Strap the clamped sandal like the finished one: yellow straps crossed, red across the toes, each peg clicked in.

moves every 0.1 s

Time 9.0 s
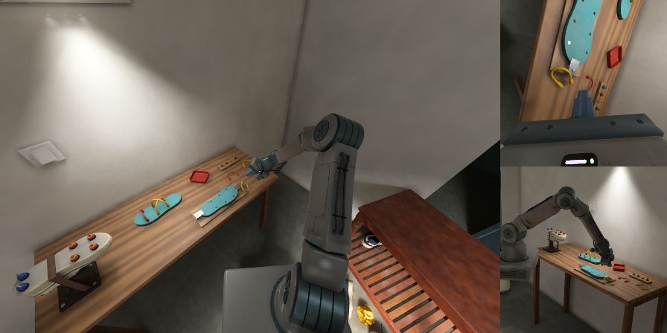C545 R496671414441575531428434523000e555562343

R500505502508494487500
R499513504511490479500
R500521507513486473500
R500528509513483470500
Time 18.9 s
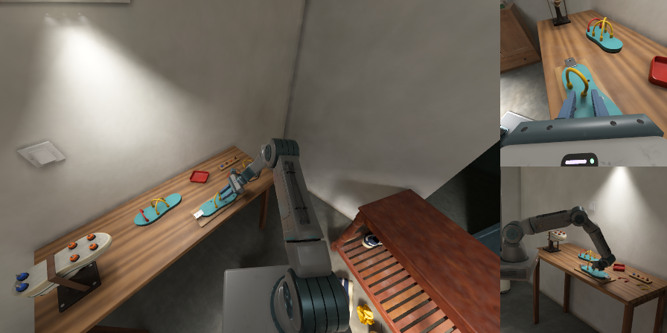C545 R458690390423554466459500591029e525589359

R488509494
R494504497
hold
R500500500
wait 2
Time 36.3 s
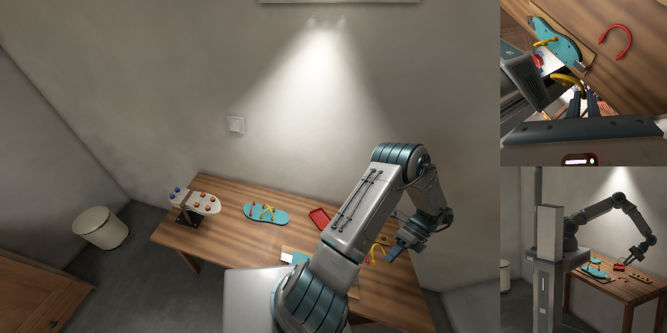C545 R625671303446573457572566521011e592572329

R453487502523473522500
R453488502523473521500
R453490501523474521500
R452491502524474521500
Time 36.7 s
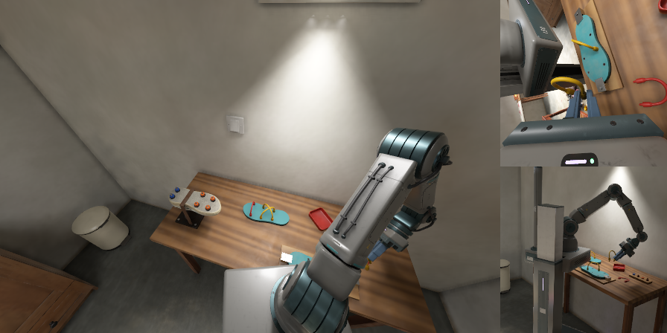C545 R606666303441570459535568565011e586559323

R452492502524474521500
R453494502525475520500
R453496503525475520500
R454498503526475520500
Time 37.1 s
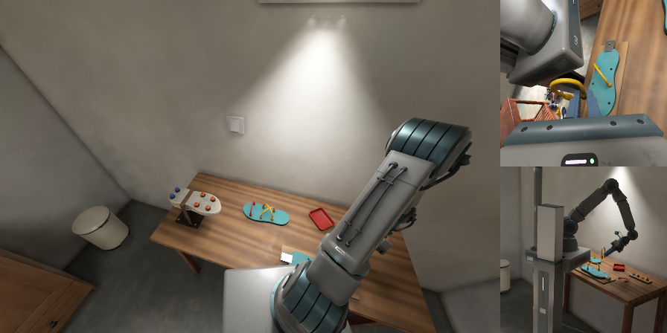C545 R587664304437567461490543590011e582550316

R454500503526476520500
R455504504526477519500
R458515507522481516500e508504498
R464527511517485512500e514515508
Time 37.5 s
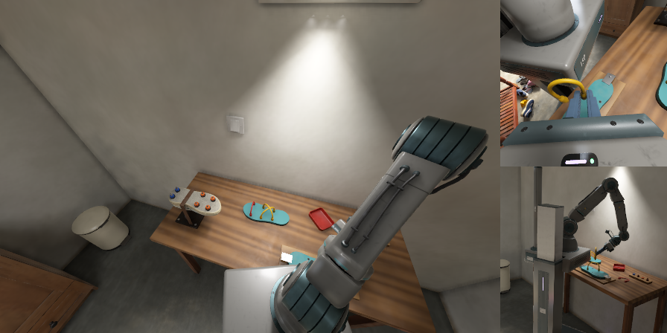C545 R569668307433564463456507590011e583548313

R475536513509492507500e518526517
R486538513
R494532510
R497523507
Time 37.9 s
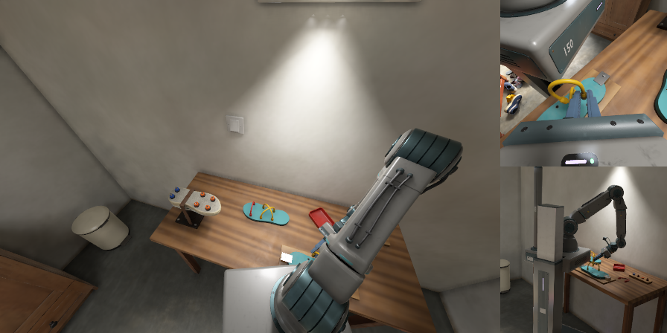C545 R563682311432563463452500588011e589559320

R498512504
R499505501
hold
hold
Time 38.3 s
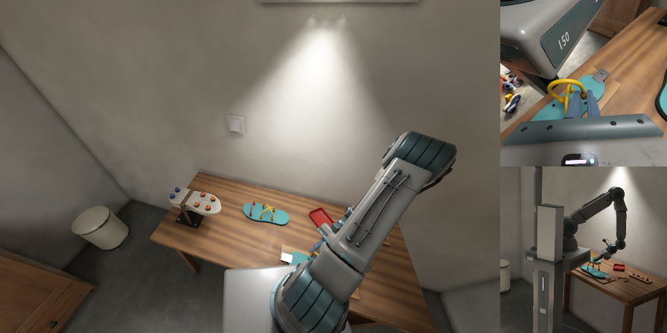C545 R563684312432564463452500588011e590561322

hold
R500508501
R501517501
R501519501
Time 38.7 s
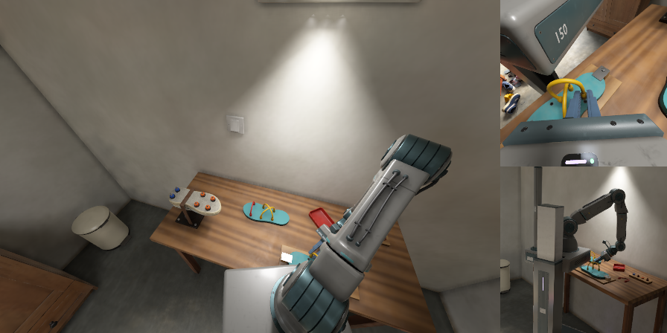C545 R563688312432563463452500588011e592564323

R501516501
R499513500
R498512499
R499509499
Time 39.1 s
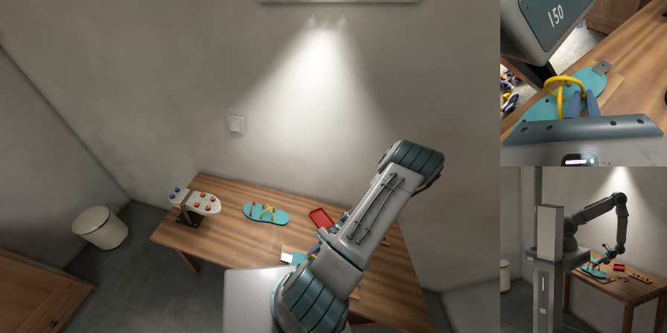C545 R563694312432563463452500588012e594570325

R500506500
hold
hold
hold
R501506500
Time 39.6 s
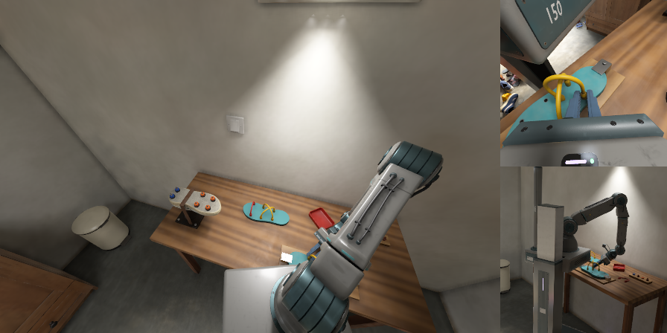C545 R563694312432563463452500588012e595571326

R500510500
R501511500
R501509500
R501509500
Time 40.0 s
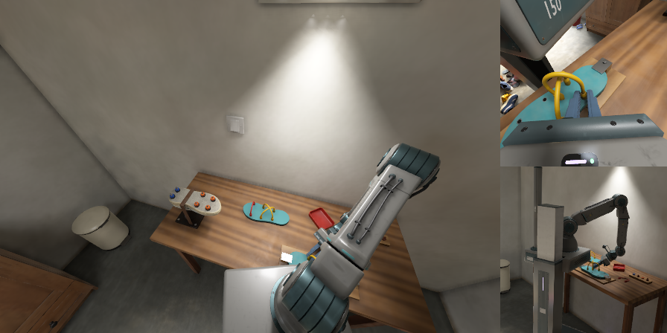C545 R563696313431562462452500588012e596573327

hold
hold
R500504500
R500500500
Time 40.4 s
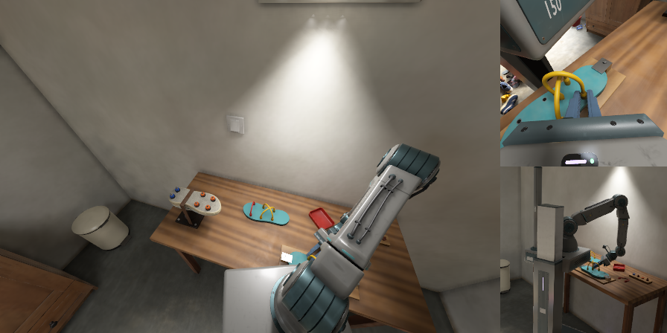C545 R563696312431562462452500588012e596573327

R500499500
hold
hold
R500499500500500500516
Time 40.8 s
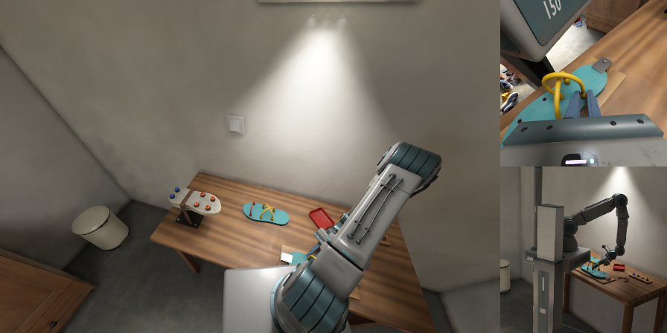C545 R563696312432564463452500588012e595572326

hold
hold
hold
R505496502
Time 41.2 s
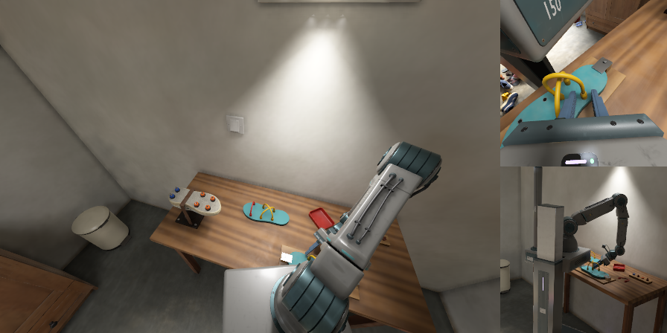C545 R563695312432563463452500588028e595572326

R512489506
R520482511
R526476515
R529474514500501500500
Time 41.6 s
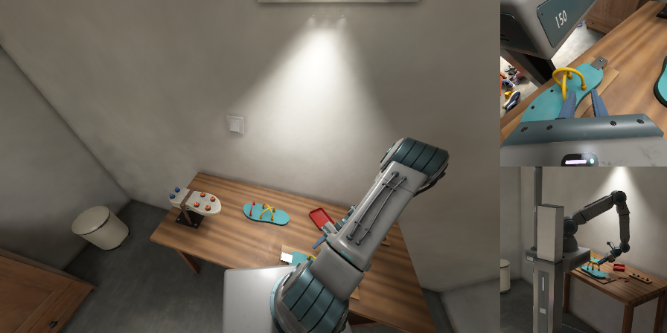C545 R572687317432564463452500588028e593567324

R529474509500504501500
R522481500500511502500
R512491489500520504500
R505498481500525505500
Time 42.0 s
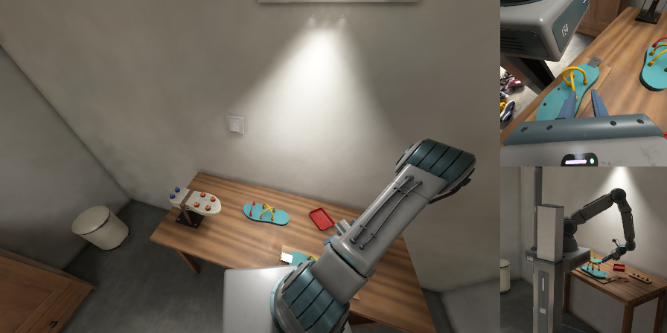C545 R579681315424561477470499595028e596563316

R503501476500527505500
R502502476500527505500
R502503476500528505500
R503503475500527505500
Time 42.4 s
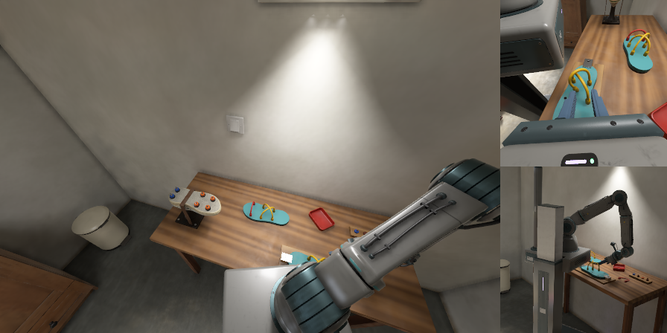C545 R580682306417555508508498600028e606564302

R504503475500527506500
R504502477500526505500
R504502479500523504500
R503502483500519503500
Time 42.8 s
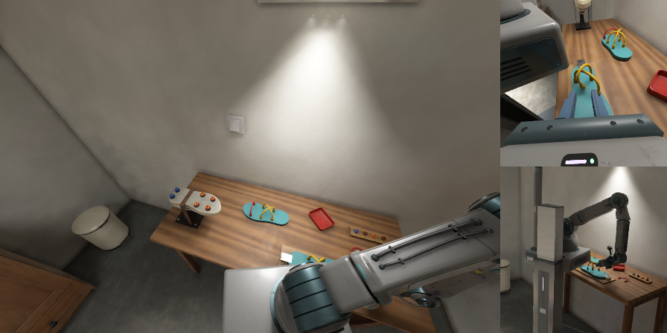C545 R582683297421550536541499591028e614567286

R503502487500515503500
R503501492500510502500
R501500496
hold
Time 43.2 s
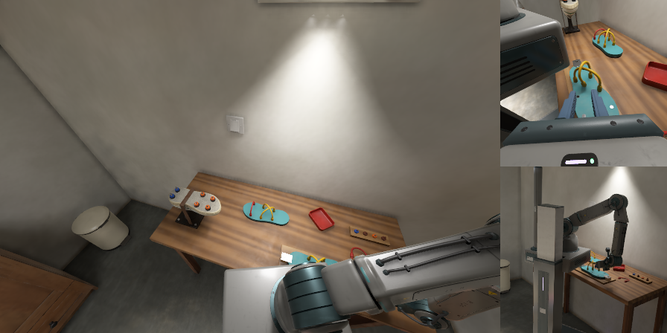C545 R583683294425548546552500585028e616569278

hold
hold
hold
R493505504500500501500
R485510509501500501500
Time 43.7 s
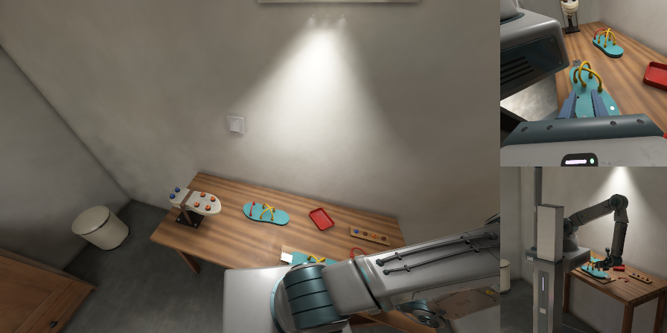C545 R581684295425547546552500585028e616570278

R478514513501500502500
R476514514501500502500e508517503
R476514513501500502500e509517501
R480512512501500502500
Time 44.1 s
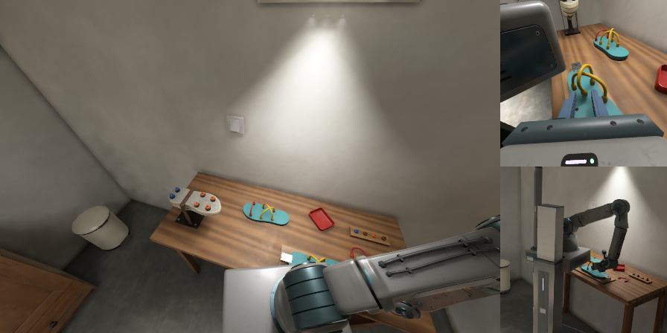C545 R572690300423544546552500586028e620577280

R485510509
R489507507
R494503503
hold
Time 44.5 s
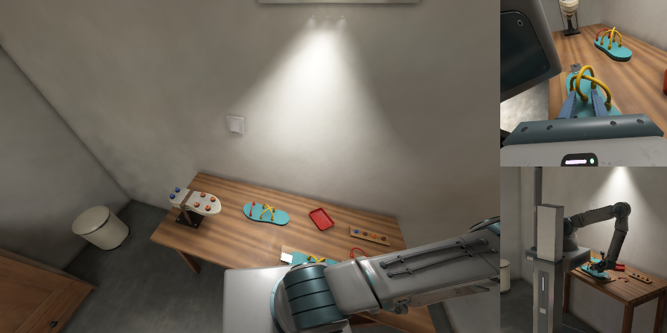C545 R568693302423544547552500586028e621581281

R500500500
hold
hold
R500500500500500500472
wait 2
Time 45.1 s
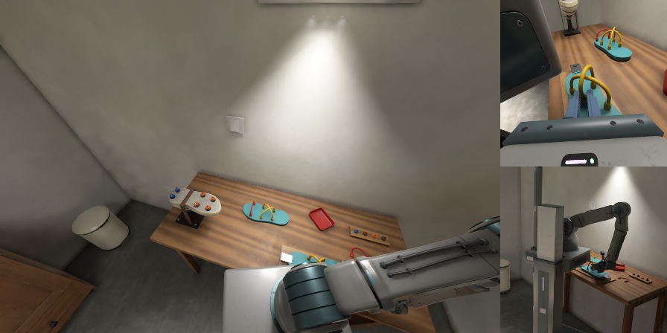C545 R568693302423544547552500586012e621580281

hold
R500498499499500499500
R501495497498500496500
R502492494496500493500
R503492491495499491500
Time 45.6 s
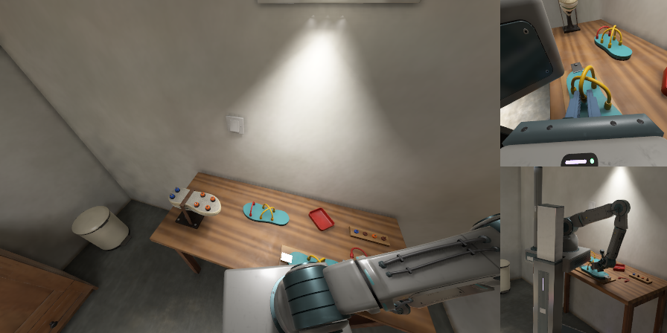C545 R568692302425547546552500585012e619576281

R504494490494499491500
R504495490495500491500
R503497492495500492500
R502498494496500493500
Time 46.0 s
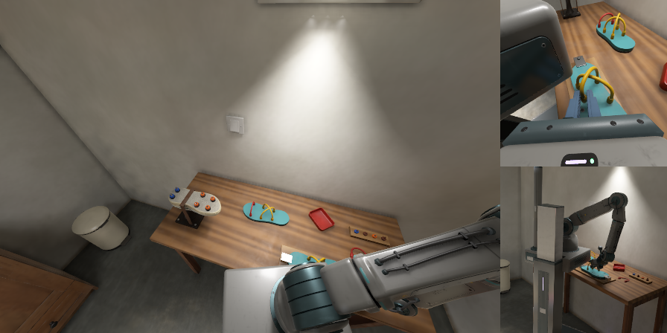C545 R570689297432561541552500586012e614566281

R501499497497500496500
R501499498499500498500
R500500499
hold
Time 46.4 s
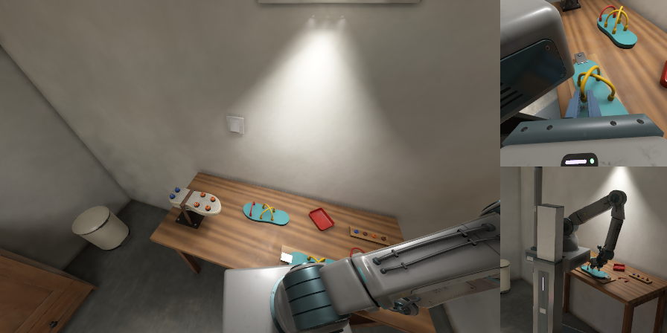C545 R570689296435565539552500586012e612564281

hold
hold
R502500497
R505501495
R505505495
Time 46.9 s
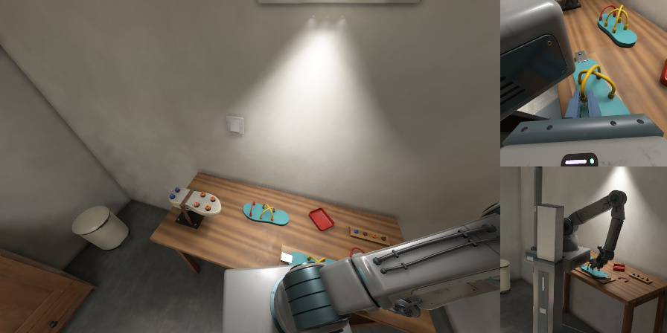C545 R571689295435565539552500586013e613564281

R504509497
R501512499
R499512500
R498509500
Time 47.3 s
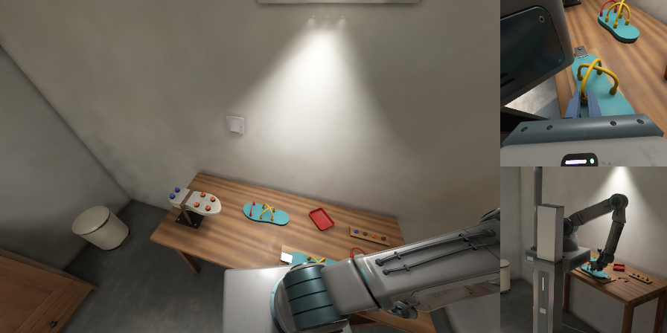C545 R571694295434564540552500586013e616569280

R500506500
hold
hold
R500504500
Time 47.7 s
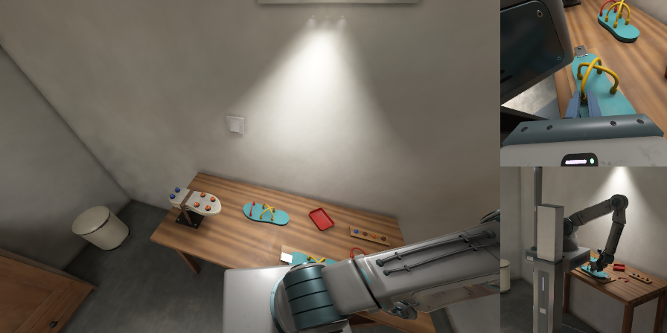C545 R572694295434564540552500586013e616570280

hold
hold
R500508500
R500511500
R500512500
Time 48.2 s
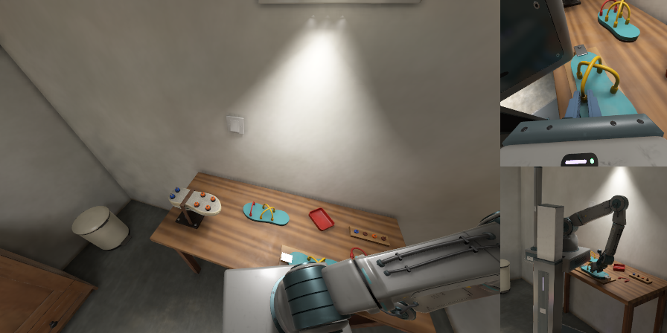C545 R572695295434563540552500586013e617571280

R500511500
R500511500
hold
hold
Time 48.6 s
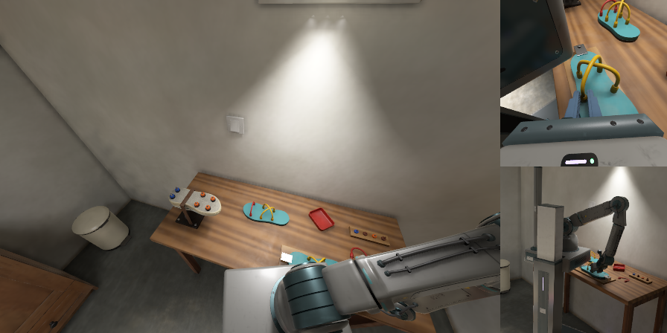C545 R572696295433563541552500586013e618573280

hold
R500504500
R500500500
R500499500
hold
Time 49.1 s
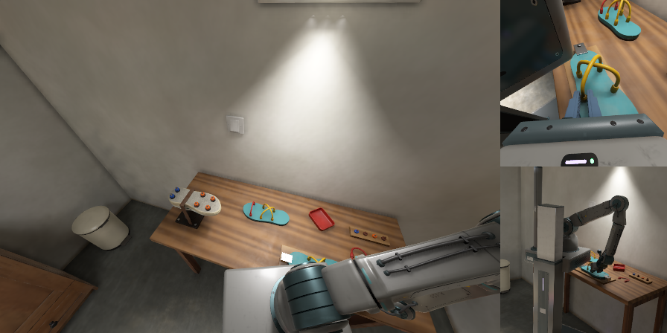C545 R572696295435564540552500586013e617571280

hold
R500499500500500500516
hold
hold
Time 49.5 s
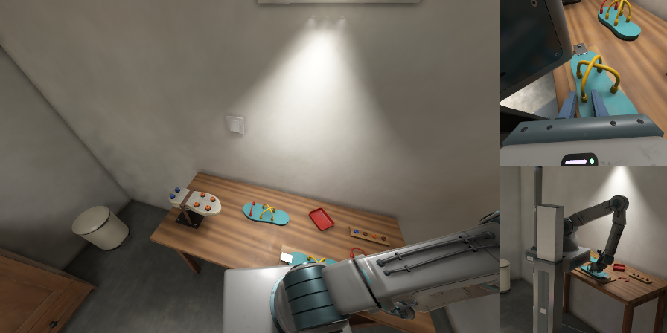C545 R572696295435564540552500586029e617571280

hold
R505496497
R513488492
R520474489498500500500
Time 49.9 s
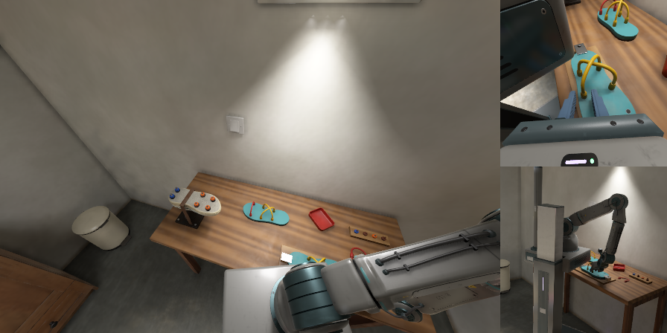C545 R574694293435564540552500586029e616569280

R523458490495501501500
R523446494489501503500
R522440498483502505500
R521439502477504505500
